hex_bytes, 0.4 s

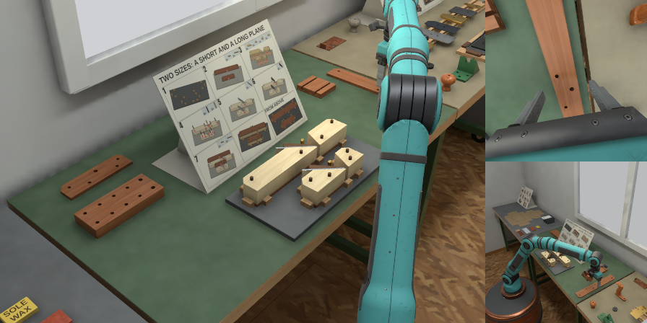R 431 828 1537, 0 100 0, 67 0 75, 84. Base. Camera 1730, 0 60 80, 100 1 0

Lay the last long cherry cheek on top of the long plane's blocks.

8097F48D38008008003CA800800800
